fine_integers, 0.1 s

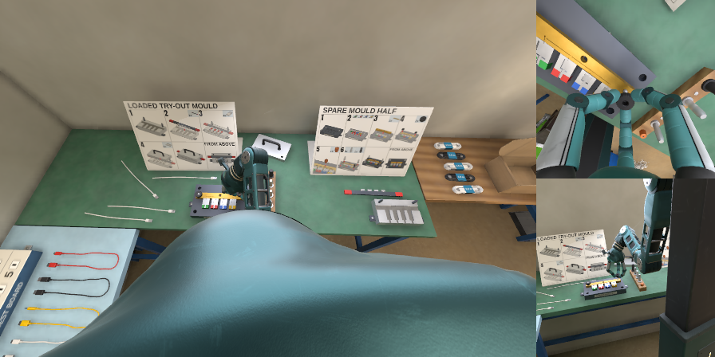R 435 15 76, 0 0 -100, -9 -100 0, 20, tips 0 -18 151, 15 9 151, -16 9 151. Base. Camera 92 -15 821, 45 -11 -89, -24 -97 0
43535,1487,7576,-31345,1489,-58,1964,0,-1796,15082,1529,883,15090,-1623,937,15079,0,0,0

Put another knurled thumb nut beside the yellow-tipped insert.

43517,1387,7070,-31354,1499,-113,468,0,504,13741,-1329,-764,12985,1318,-771,13028,13,1,-3
